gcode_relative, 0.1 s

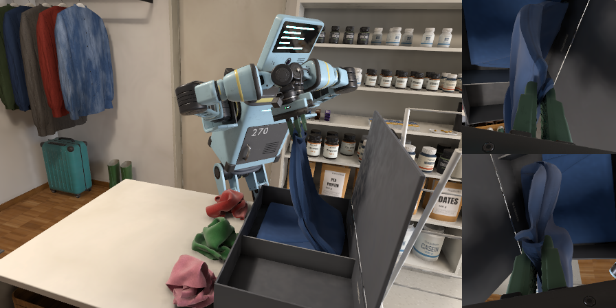R 523 -217 1178, 33 16 -93, -71 -61 -36, 7. L 442 -116 1179, 47 -3 -88, 70 62 35, 7. Base. Camera 1216 -910 1467, -79 50 -35, 52 85 4

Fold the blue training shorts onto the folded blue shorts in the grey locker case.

T1 G91 G1 X-0.5 Y-0.6 Z-0.4 A-0.2 B0.3 C0.0 S4.8
T2 G91 G1 X-0.6 Y-0.3 Z-0.7 A0.0 B0.0 C0.0 S5.9
